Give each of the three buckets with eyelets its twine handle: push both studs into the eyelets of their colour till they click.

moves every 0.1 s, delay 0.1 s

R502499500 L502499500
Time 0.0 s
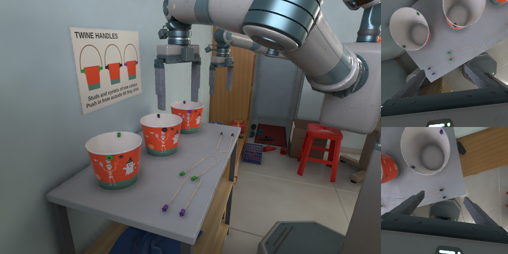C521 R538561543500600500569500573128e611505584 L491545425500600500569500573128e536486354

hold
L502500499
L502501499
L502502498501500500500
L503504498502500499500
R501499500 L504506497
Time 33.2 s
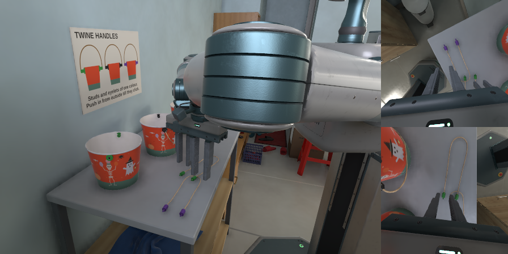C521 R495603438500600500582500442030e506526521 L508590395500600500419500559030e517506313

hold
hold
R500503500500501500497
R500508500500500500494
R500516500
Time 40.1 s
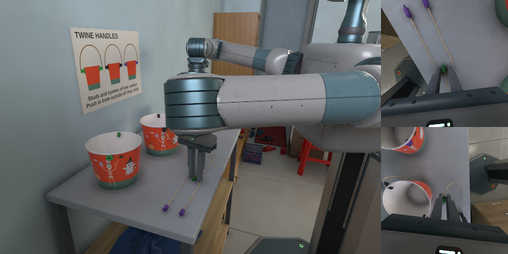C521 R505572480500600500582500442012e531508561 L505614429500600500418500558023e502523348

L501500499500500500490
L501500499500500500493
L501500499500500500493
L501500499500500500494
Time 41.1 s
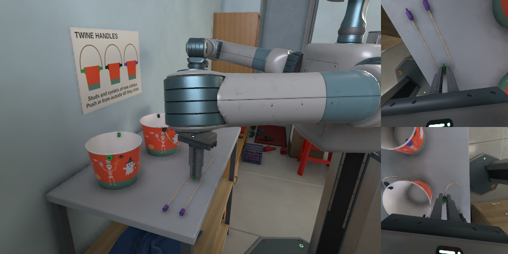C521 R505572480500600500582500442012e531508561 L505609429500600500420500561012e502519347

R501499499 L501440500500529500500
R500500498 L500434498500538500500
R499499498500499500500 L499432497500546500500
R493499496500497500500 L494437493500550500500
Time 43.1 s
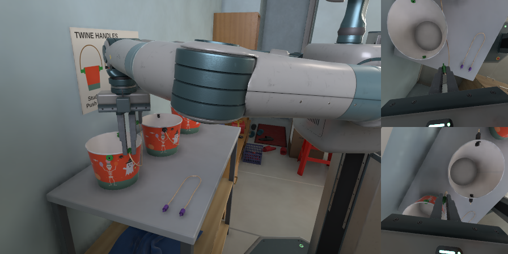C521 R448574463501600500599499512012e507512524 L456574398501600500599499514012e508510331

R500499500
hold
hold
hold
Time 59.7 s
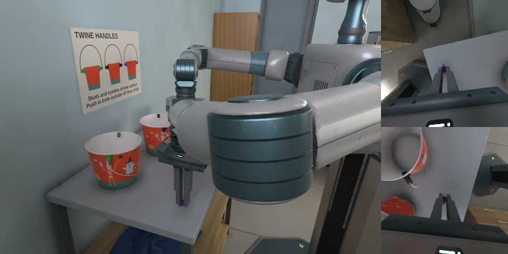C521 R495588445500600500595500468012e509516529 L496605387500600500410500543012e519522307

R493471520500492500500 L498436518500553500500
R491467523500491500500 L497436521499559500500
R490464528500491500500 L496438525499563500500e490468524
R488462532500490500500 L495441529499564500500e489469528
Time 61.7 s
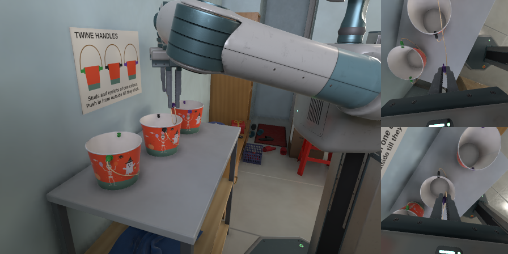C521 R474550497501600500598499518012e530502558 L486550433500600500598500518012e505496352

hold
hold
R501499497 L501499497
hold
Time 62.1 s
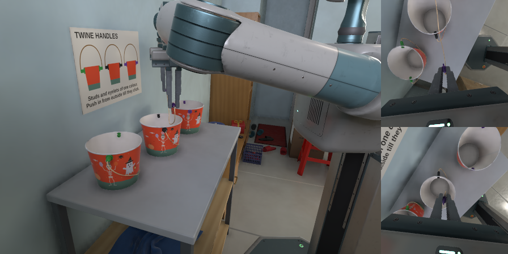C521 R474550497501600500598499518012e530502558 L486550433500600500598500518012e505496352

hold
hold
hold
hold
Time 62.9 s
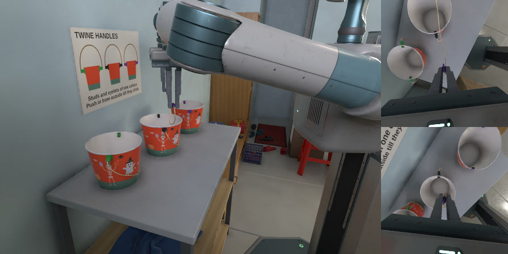C521 R474550497501600500598499518012e530502558 L486550433500600500598500518012e505496351

B499498500
B496492500
B492484501
B487476501
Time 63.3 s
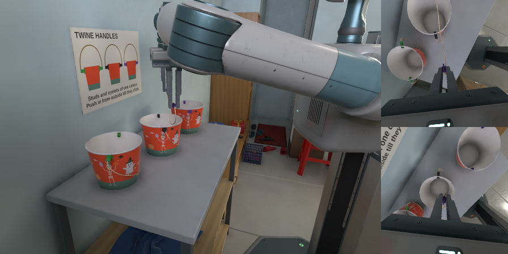C521 R475550499501600501598499518012e531502561 L487550435500600500598500518012e507496354

R503498502499500501500 B483468501
B479460501
B476454501
L501500501 B474449501
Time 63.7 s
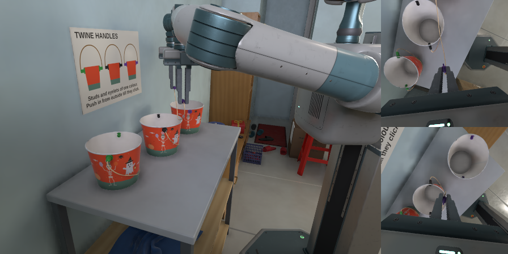C521 R483550513500600500598500518012e537502572 L495550449500600500598500518012e513496365

B472444501
B469441502
B468439502
B468438501
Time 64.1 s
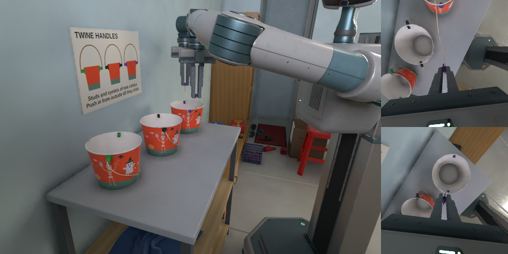C521 R496550540500600500598500519012e552502602 L509550476500600500598500519012e528496395

B468438501
B469440501
B470442501
B472446501
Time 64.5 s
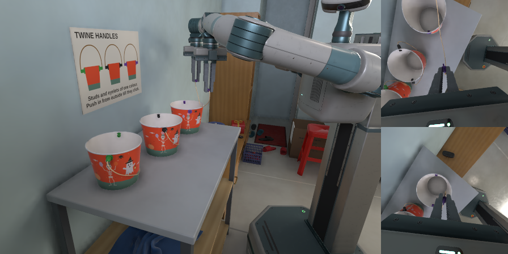C521 R508550563500600499598500519012e561502622 L520550499500600500598500519012e539496415

B475451502
B478457501
B481464501
B485472501
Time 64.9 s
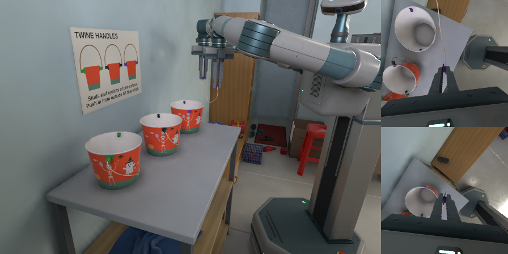C521 R519550585500600499598500519012e573502646 L531550521500600500598500520012e552496439

B489480500
B494488500
B498495500
hold
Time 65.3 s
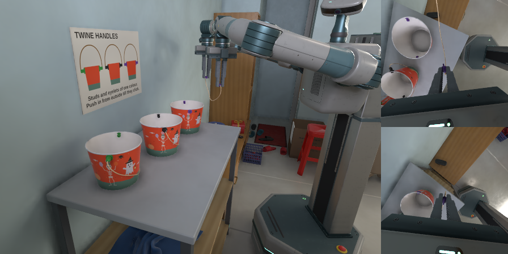C521 R522550590500600499598500519012e576502652 L534550527500600500598500520012e555496445

hold
hold
hold
L502499500
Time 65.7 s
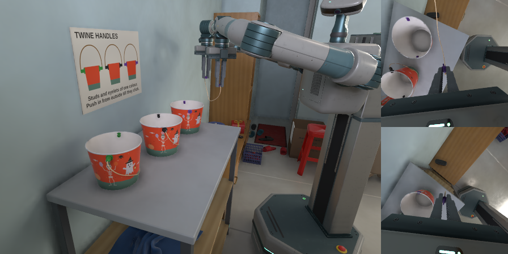C521 R521550590500600500598500519012e576502652 L534550526500600500598500520012e554496445

hold
hold
hold
hold
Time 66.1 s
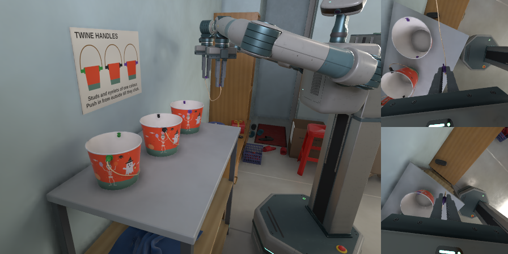C521 R521550590500600500598500519012e576502652 L534550526500600500598500520012e554496445

hold
R501499499
R501500499 L501500499
R501505498 L501505499
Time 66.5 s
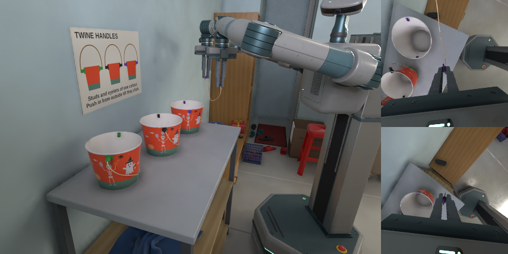C521 R521550590500600500598500519012e576502652 L534550526500600500598500520012e554496445

R502513499 L502513499
R503526499 L502526499
R503536499 L502537499
R499544498 L497543498
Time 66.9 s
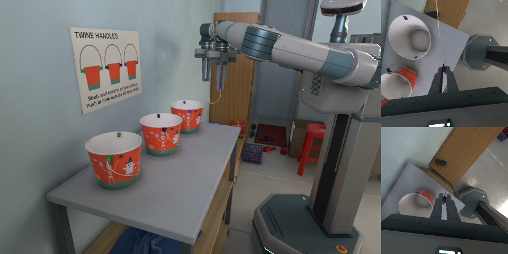C521 R522555590500600500598500519012e576504653 L534556526500600500598500520012e554498445

R491544497 L490544497
R480537495 L479537495
R470528493 L470528493501501500500
R464517492 L465517492e498511503
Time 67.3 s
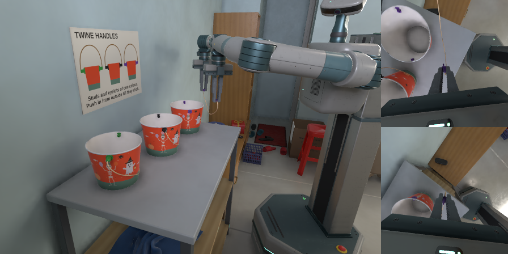C521 R518569589501600500598500519012e575511653 L530569526500600500598500520012e552508444

R465510492500501501500 L464510492
R472505493 L471505494
R481502495 L480502495
R490500498 L490501497
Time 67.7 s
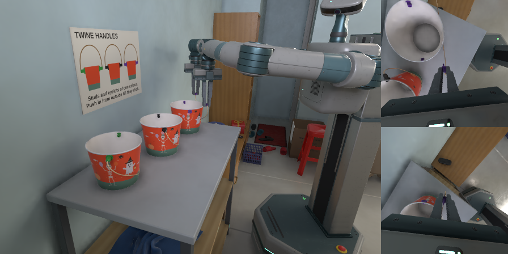C521 R506574587501600499598500518012e568514645 L518574523501600500598499519012e552511445

R496499498
hold
hold
hold
R497501498 L497501498
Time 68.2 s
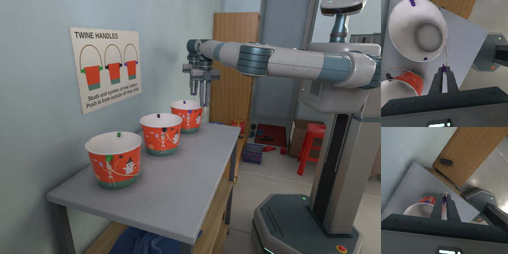C521 R504574587500600499598500519012e568514644 L517574523500600500598500519012e552511445

R492504497 L492504497
R484509494 L483509496
R476513491 L475514495500501501500
R471516489501501501500 L470516494
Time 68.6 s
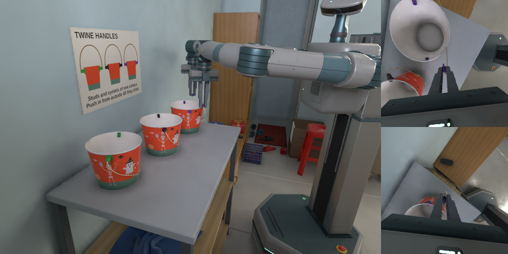C521 R502575586500600499598500519012e566515642 L514575522500600500598500519012e552512446

R471517489501501501500 L469517494
R477514490 L475514496
R484509491 L482510499
R492504492 L490504502
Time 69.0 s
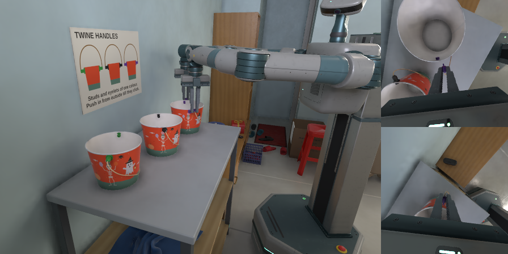C521 R492581583500600500598500518012e561517634 L504581521500600500598500518012e551516450

R497501492 L495501504
L499499504
R501499495 L500499503
hold
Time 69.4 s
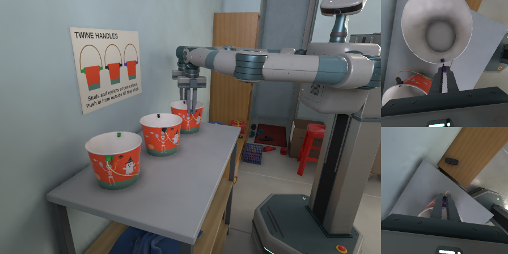C521 R490582580500600500598500518012e559518631 L501582522500600500598500518012e550517452

hold
L501499500500500500500
hold
hold
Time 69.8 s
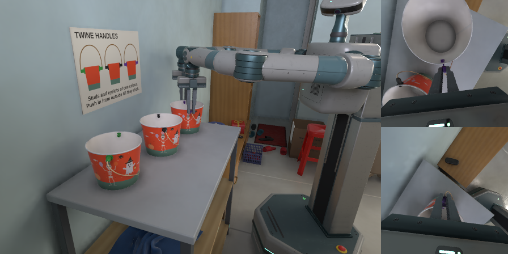C521 R490582580500600500598500518012e559518631 L501582522500600500598500518012e550517453

R502500498 L501500500
L501501500
R502501498 L501502500
R501502497 L500502501
R501501496 L500501502
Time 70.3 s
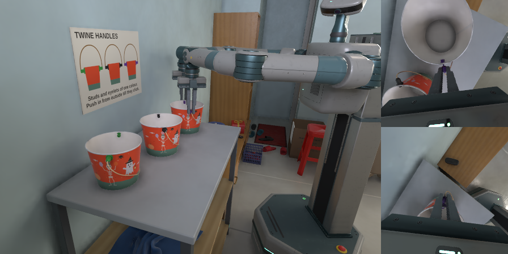C521 R490583580499600501598500518012e559518631 L501583522500600499598500518012e550517453

R502500495e497498494 L500500503
R503499493 L501499505e499498509
R503499492 L501499507e499499510
R503499490e496501492 L500498508e498498511
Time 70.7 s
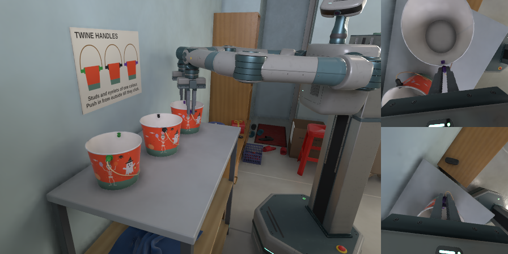C521 R490583579499600501598500517012e559518630 L500583523500600499598500518012e550518454

R503499489 L500499509e499502510
R503499488 L500499510e499501511
R503499488 L501499511
hold
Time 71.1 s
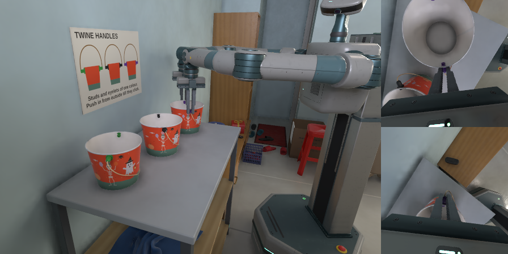C521 R490583578499600501598500517012e558517629 L500583524500600498598500518012e550517457

hold
L501499507
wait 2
R502499493 L502499505
R502499496 L502499502
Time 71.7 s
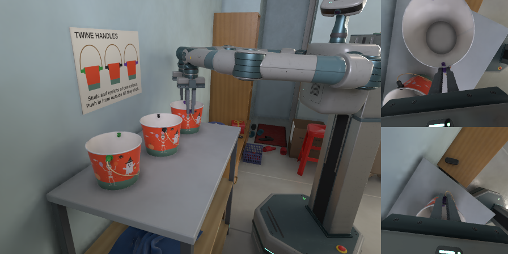C521 R490583578499600502598500517012e558518629 L500583524500600498598500518012e550516457

R501499498 L502499500
R501499500 L502499498
R501499501
L502498498
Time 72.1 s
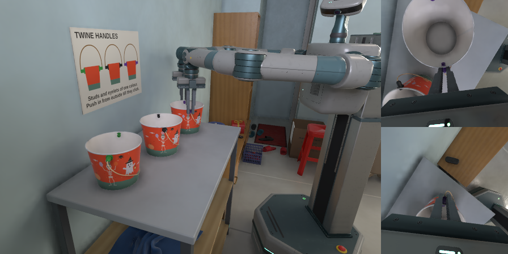C521 R490583578500600500598500518012e559518630 L500584524499600500598501518012e550517455

hold
hold
hold
R501499501501500500518 L501499497499500500518
hold
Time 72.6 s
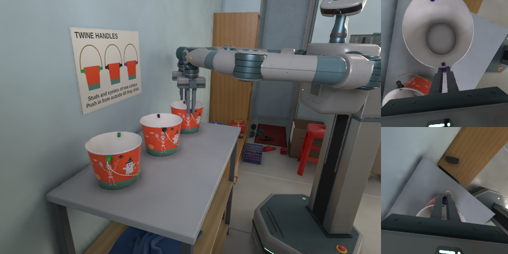C521 R490583578500600500598500518024e559518630 L500583524500600500598500518014e550517455

R501498500
hold
R501496499 L502496499
R501492500 L502492498
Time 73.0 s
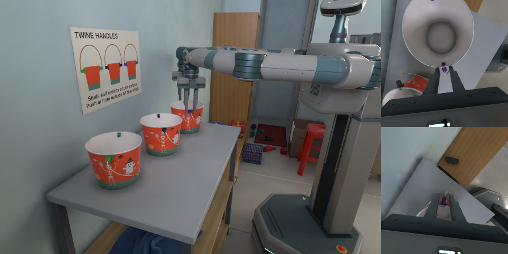C521 R490583578500600500598500518030e559518630 L500583524500600499598500518030e550517455

R501485501 L502485497
R502477503 L502478496
R505470503 L506470495
R510464504 L512465495
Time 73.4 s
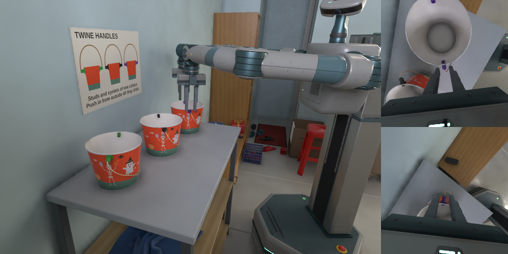C521 R490578579500600500598500518030e559516630 L500578523500600499598501518030e550515455

R518461503 L520461495
R528459502 L529460497
R535461501 L535461498e505477486
R537464501 L537464499
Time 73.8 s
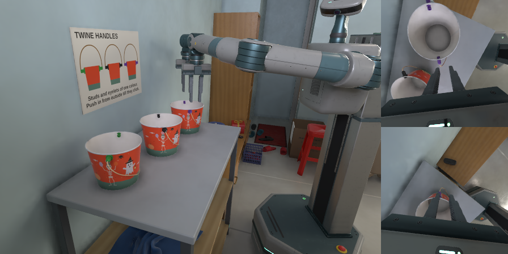C521 R498564580499600500598501518030e563508635 L509564523499600500598501518030e552506450

R532471500 L533471498
R525479499 L525480499
R516487499 L515487499
L508493499
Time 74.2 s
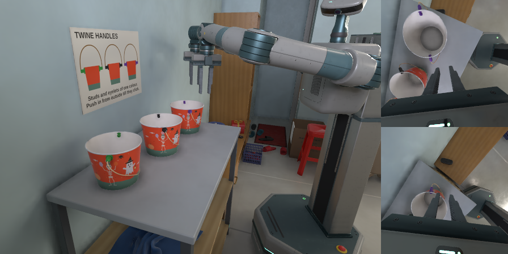C521 R507556580499600500598501518030e566505640 L517556522499600499598501518030e553501446

hold
hold
hold
hold
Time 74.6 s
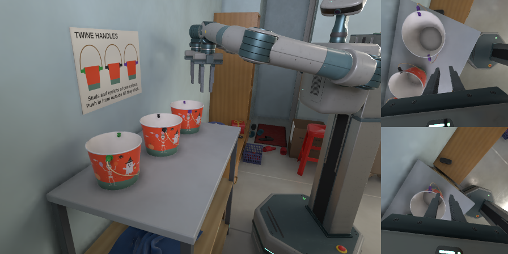C521 R507556580500600500598500518030e566504640 L518556522500600499598501518030e553501446

hold
hold
hold
hold
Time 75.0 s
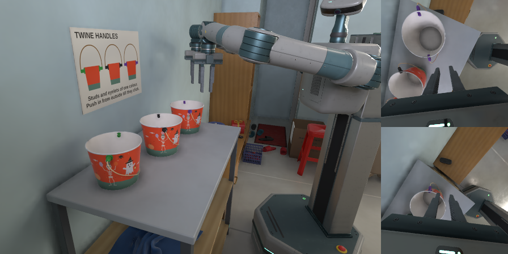C521 R508556580500600500598500518030e566504640 L518556522500600499598500518030e553501446

hold
hold
hold
hold
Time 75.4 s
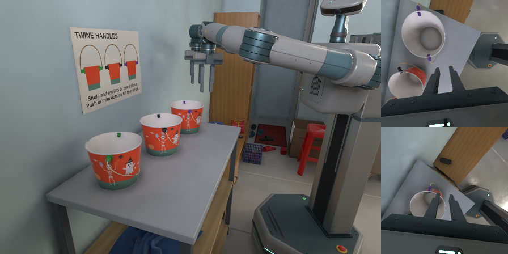C521 R508556580500600500598500518030e566504640 L518556522500600499598500518030e553501446

done
